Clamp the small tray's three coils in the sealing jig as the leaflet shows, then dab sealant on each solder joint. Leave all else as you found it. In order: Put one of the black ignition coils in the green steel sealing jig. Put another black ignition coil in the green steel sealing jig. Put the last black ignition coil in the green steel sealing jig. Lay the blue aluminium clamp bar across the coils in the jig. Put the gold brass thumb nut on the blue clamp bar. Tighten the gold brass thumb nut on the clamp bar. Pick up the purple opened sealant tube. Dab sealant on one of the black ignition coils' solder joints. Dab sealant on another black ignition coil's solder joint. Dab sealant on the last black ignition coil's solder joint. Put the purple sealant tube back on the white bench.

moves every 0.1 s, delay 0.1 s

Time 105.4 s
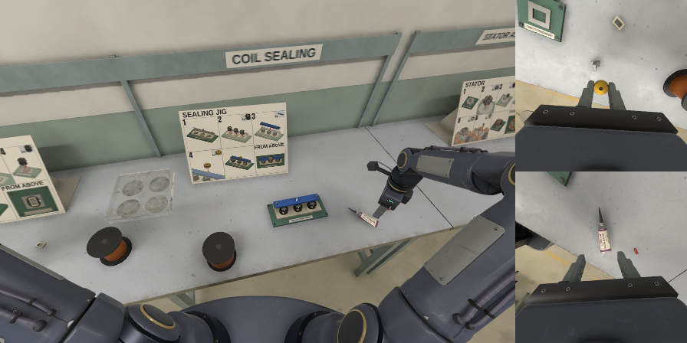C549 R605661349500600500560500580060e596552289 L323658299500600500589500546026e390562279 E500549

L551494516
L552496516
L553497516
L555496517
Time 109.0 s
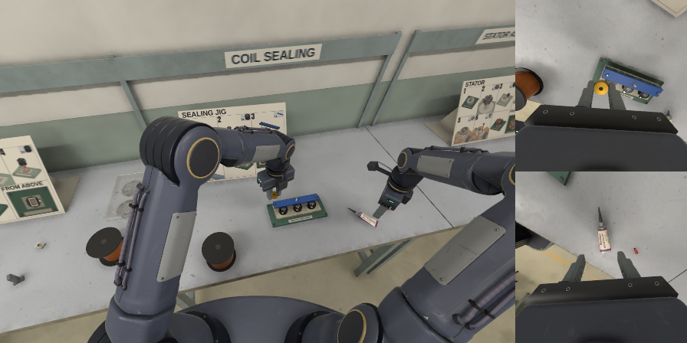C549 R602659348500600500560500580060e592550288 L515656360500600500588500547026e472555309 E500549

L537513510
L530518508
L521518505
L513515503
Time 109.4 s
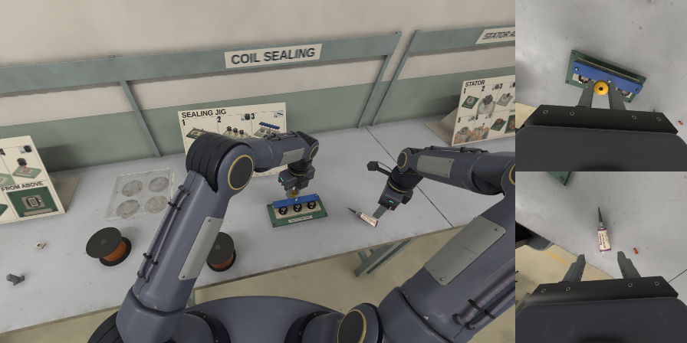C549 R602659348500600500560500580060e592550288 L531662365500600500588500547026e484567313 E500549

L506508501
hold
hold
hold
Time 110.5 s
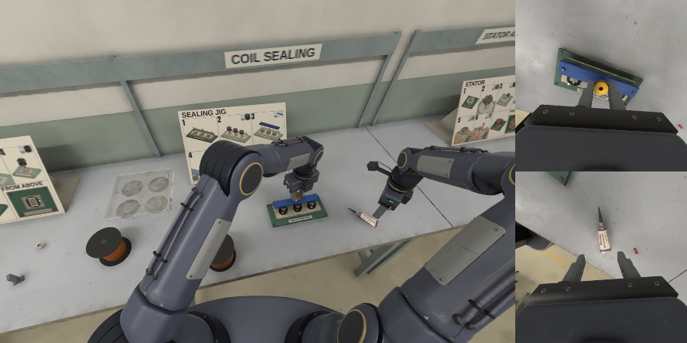C549 R602659348499600500560500580060e592550288 L535666366501600500588499547026e487571314 E500549

L499499498
L499500498
L499501498
L499501498
L499501498
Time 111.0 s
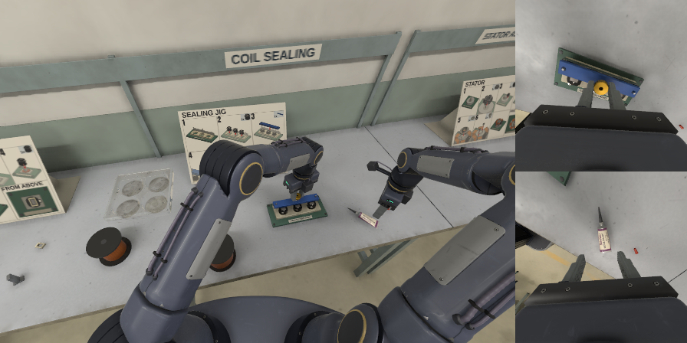C549 R602659348499600500560500580060e592550288 L534667365501600500588499547026e487571314 E500549

L499501499
hold
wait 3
L500498498
hold
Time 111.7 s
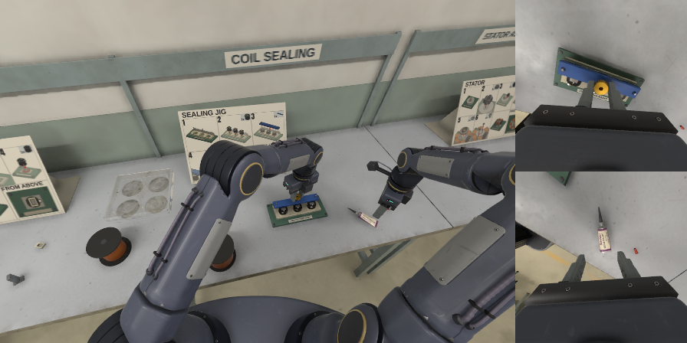C549 R602659348499600500560500580060e592550288 L534667365501600500588499547026e487572314 E500549

hold
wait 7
L499500499
hold
hold
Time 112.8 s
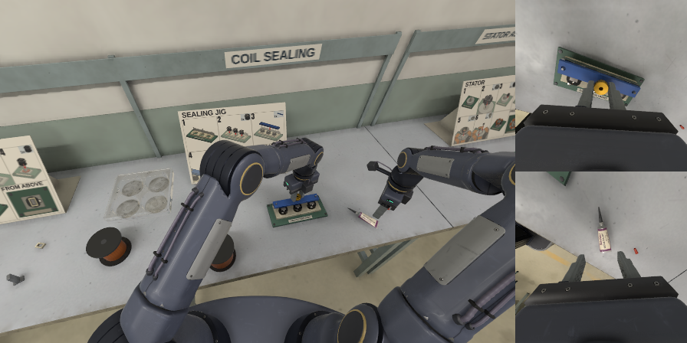C549 R602659348499600500560500580060e592550288 L535667365501600500588499547026e487572314 E500549

hold
hold
L500500499
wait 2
L499500499
hold
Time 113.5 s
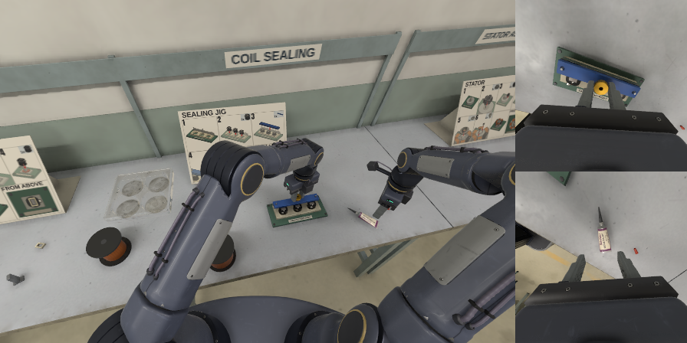C549 R602659348499600500560500580060e592550288 L535667365501600500588499547026e487572314 E500549

hold
hold
L498501499
hold
L499499499
hold
L499499499
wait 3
L499499499500502500500
L498500499500514500500
L498501499500528500500
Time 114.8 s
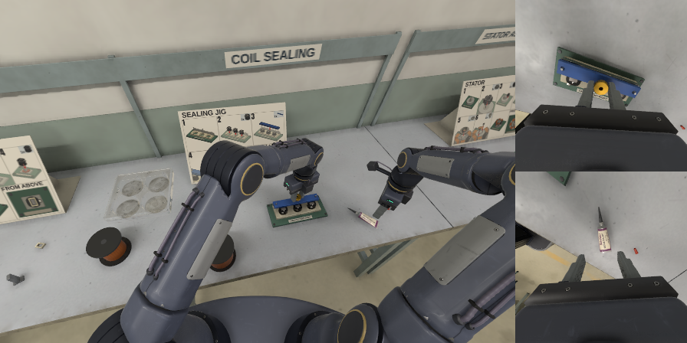C549 R602659348499600500560500580060e592550288 L535667365501600500589499546026e487572314 E500549

L498502499500536500500
L499502499500538500500
L499502498500538500500
L499501498500539500500
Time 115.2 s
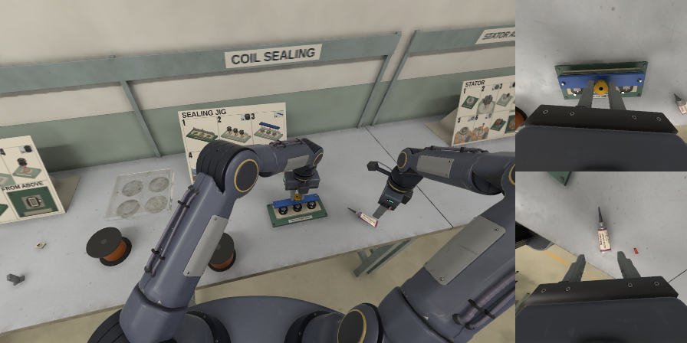C549 R602659348499600500560500580060e592550289 L535667365500600500600500502026e485573316 E500549

L498501499500539500500
L498501499500539500500
L498501499500538500500
L498501499500538500500
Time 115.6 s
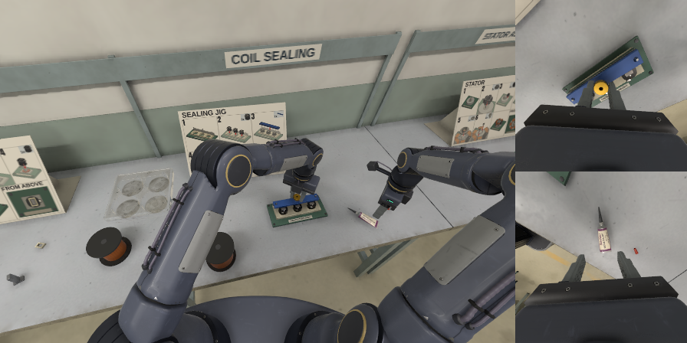C549 R602659348499600500560500580060e592550288 L535667365500600500589500454026e481573319 E500549

L499500499499538500500
L499500500499539500500
L499500500500538500500
L498501499500538500500
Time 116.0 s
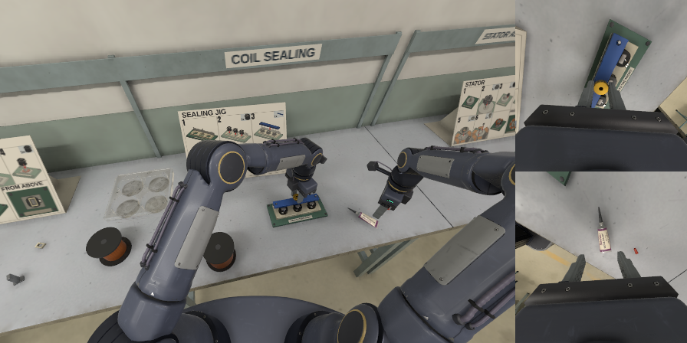C549 R602659348499600500560500580060e592550288 L535667365500600499544499410026e478575321 E500549

L498501499500537500500
L498501499500537500500
L498501499500537500500
L498501499500538500500
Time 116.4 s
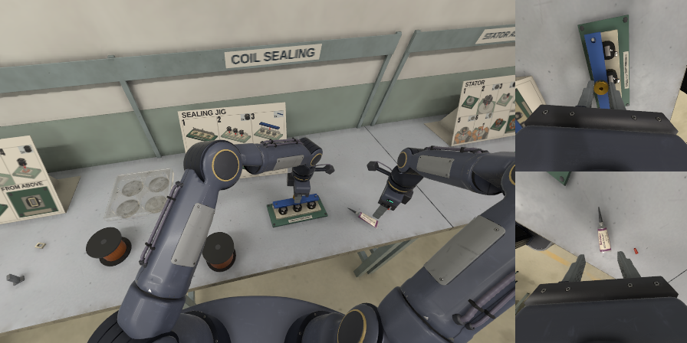C549 R602659348499600500560500580060e592550288 L535668365500600499497499400026e476577323 E500549

L498501499500538500500
L498500500500538500500
L498500500500538501500
L499501499500538501500
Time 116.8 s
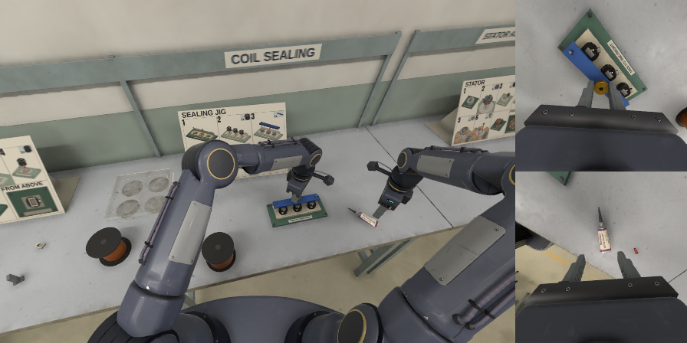C549 R601659348499600500560500580060e592550288 L535668365500600499439499421026e474580325 E500549

L499501500500538500500
L499501500500538499500
L499501500501538500500
L499501499501538500500
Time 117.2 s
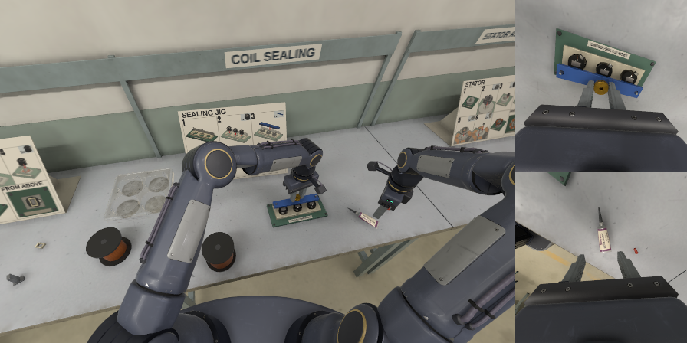C549 R601659348499600500560500580060e592550288 L535669365499600499406499465026e472583327 E500549

L499501500500538500500
L499501500500538500500
L500501500500537500500
L500501500501537500500
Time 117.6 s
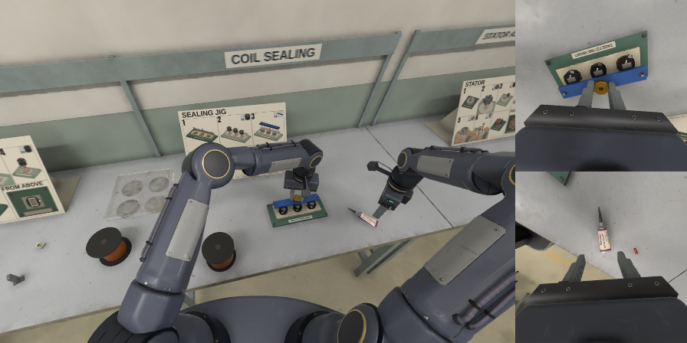C549 R602659348499600500560500580060e592550288 L535670365499600499402499520026e471585328 E500549

L500501500501524499500
hold
L500501500500502500500
hold
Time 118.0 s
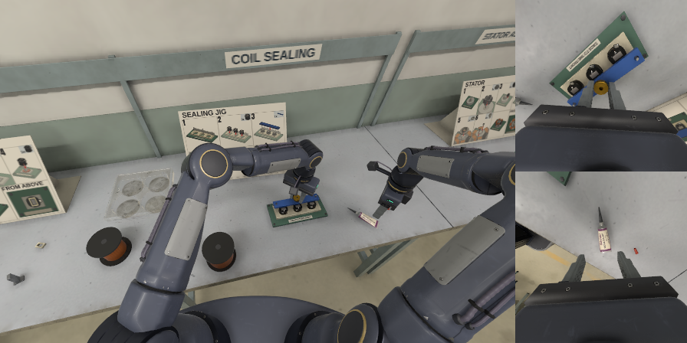C549 R602659348499600500560500580060e593550289 L535670365499600500415499553026e471586329 E500549

hold
L499499499500500500500
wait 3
L499499499500500500515
L499499499500500500509
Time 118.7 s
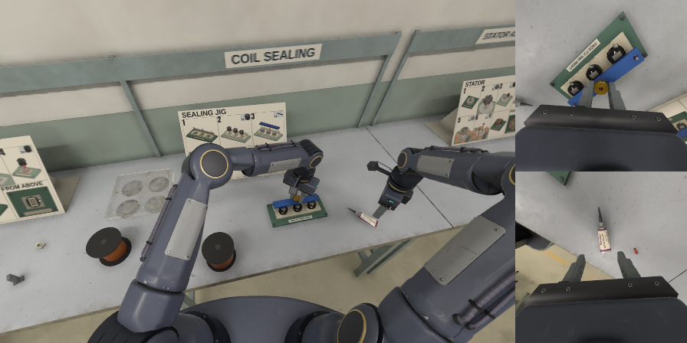C549 R602659348499600500560500580060e592550288 L535670365499600500416499554026e471586329 E500549

hold
hold
hold
hold
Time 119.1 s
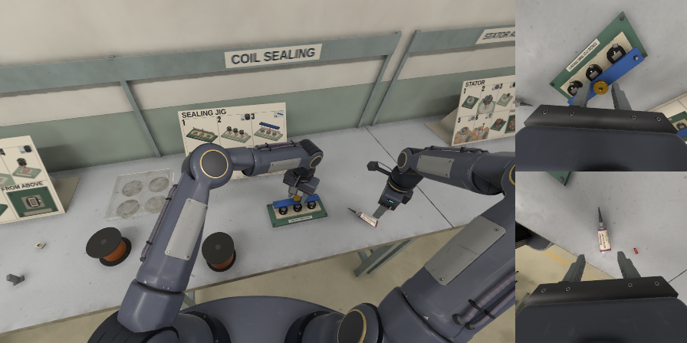C549 R602659348499600500560500580060e592550288 L535670365499600500416499554035e471586328 E500549

L500500499500499500500
L500500499501487499500
L499500499501472499500
L499499499500463500500
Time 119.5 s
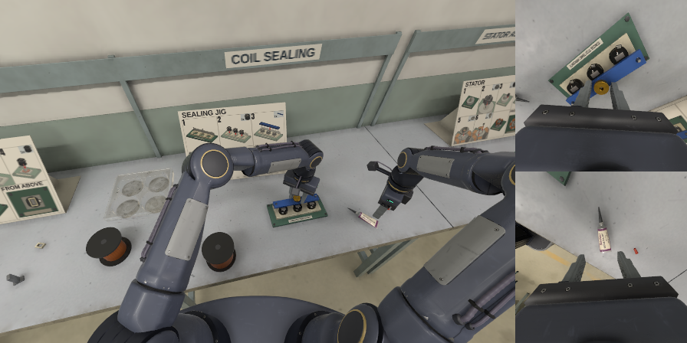C549 R602659348499600500560500580060e592550288 L535670365499600500410499543035e471586328 E500549

L499499499500460500500
L499499498500460500500
L498499498500461500500
L499499498500461500500
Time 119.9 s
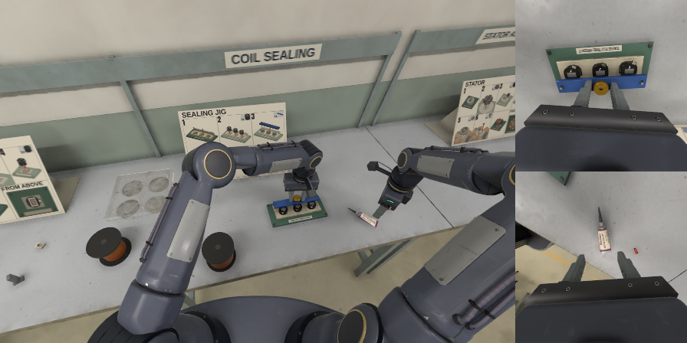C549 R602659348499600500560500580060e592550288 L535670365499600499401499487035e472583327 E500549

L499499499500461500500
L499499499500461500500
L499499499500460500500
L499499499500460500500
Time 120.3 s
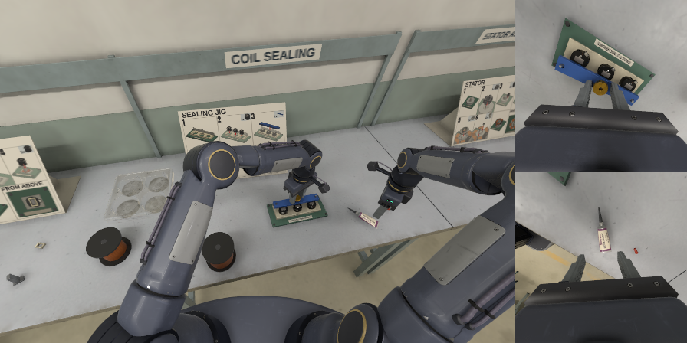C549 R602659348499600500560500580060e592550288 L535670365500600499424499434035e474581325 E500549

L499499499500461500500
L499499499500461500500e504498497
L499499500500460500500
L499499499500460500500
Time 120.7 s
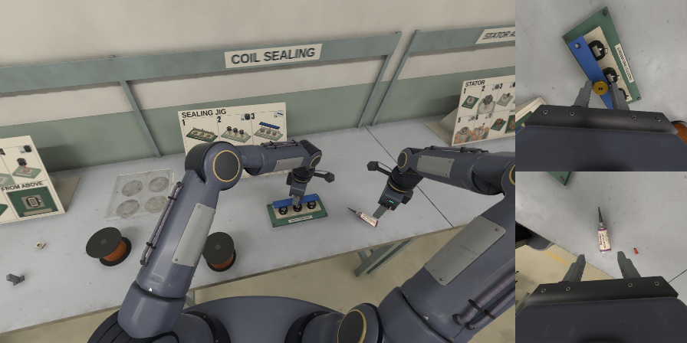C549 R602659348499600500560500580060e592550288 L535670365500600499473499404035e476579324 E500549

L499498499500461500500
L499499499500461500500
L499499499500460500500
L499499499500460500500
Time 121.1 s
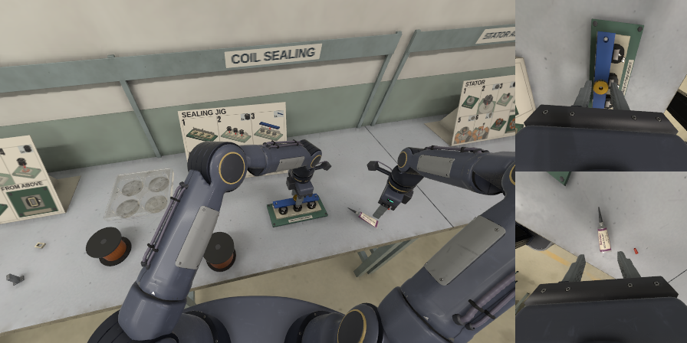C549 R602659348499600500560500580060e592550288 L535670365501600499531499405035e479576321 E500549

L499499499500461500500
L499499499500460500500
L499499499500461500500
L500499499500460500500
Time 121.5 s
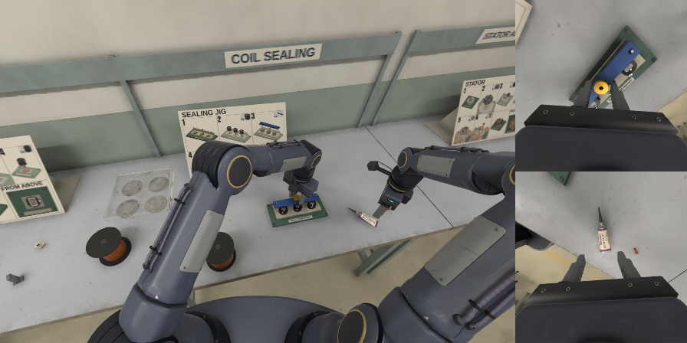C549 R602659348499600500560500580060e592550288 L535670366501600499578499437035e482575319 E500549

L500500499500461500500
L499500499500472500500
L499499499500488500500
hold
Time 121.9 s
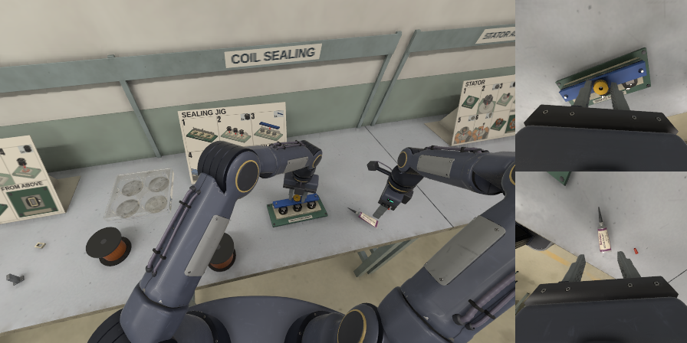C549 R601659348499600500560500580060e592550288 L535670366501600500597499477035e485573317 E500549

hold
L499499499500500500496
hold
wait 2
L499499499500500500496
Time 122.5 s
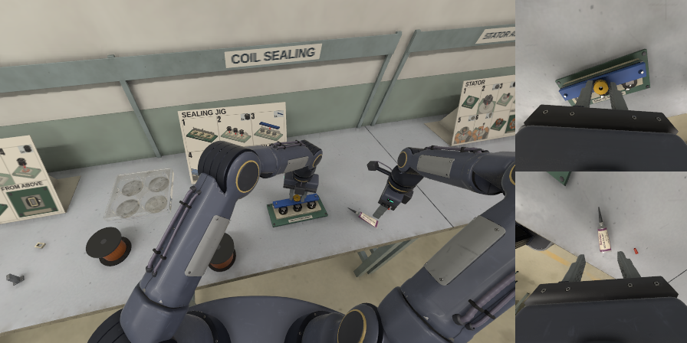C549 R602659348499600500560500580060e592550288 L535669366501600500598499479031e485573316 E500549

hold
L499500499500500500496
hold
L499500499500500500496
hold
hold
hold
L499499499
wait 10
L499499499500502500500
L499499499500508500500
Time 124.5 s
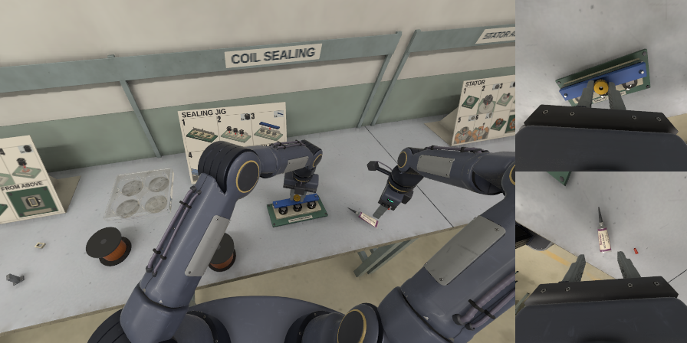C549 R602659348499600500560500580060e592550288 L535669366501600500598499479026e485574316 E500549

L499499499500514500500
L499499499501516500500
L499499499501516500500
L499499498500515500500
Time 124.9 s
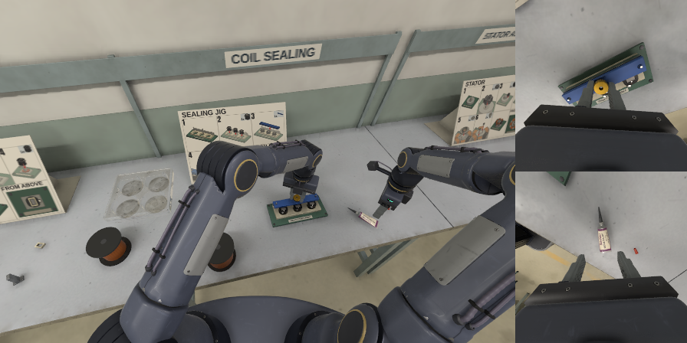C549 R602659348499600500560500580060e592550288 L535669366501600500593499463026e484574317 E500549

L499499498500516500500
L499499498500516500500
L499499499500516500500
L499499499500516500500
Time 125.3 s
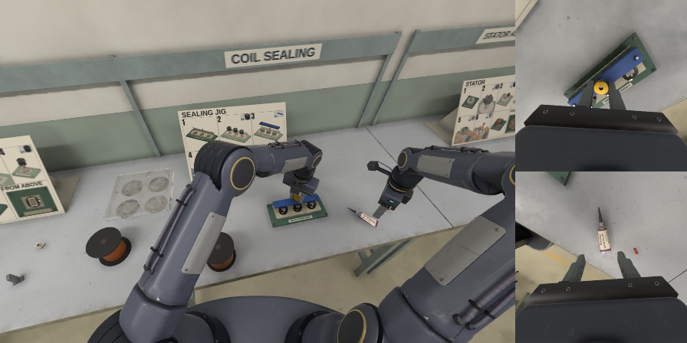C549 R602659348499600500560500580060e592550288 L535669365501600500582499443026e483574318 E500549

L499499499500516500500
L499499499500516500500
L499499499500515500500
L499499499500515500500
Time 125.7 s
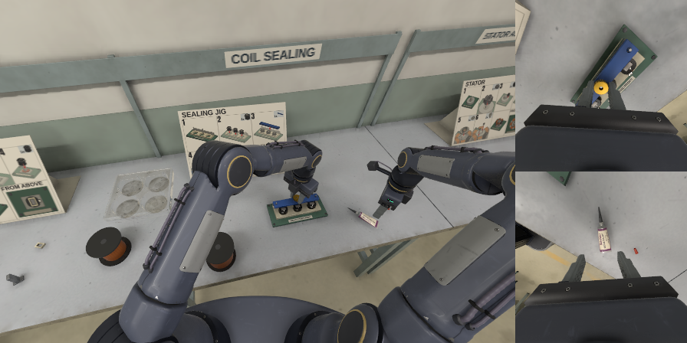C549 R602659348499600500560500580060e592550288 L535669365501600500569499428026e482575319 E500549

L499499499500516500500
L499499499500516500500
L499499499500516500500
L499499499500516500500
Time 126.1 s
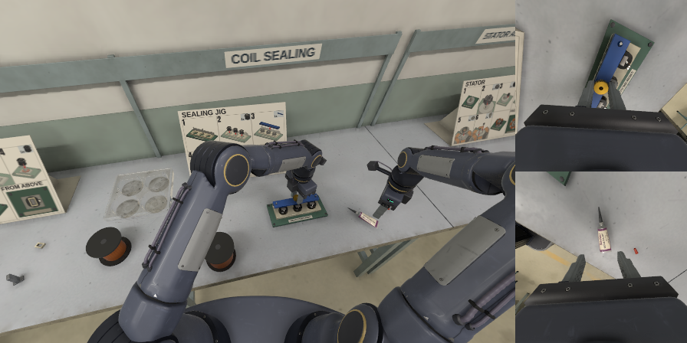C549 R602659348499600500560500580060e592550288 L535669365501600500548499412026e481575320 E500549

L499499499500514500500
hold
L499499499500502500500
hold
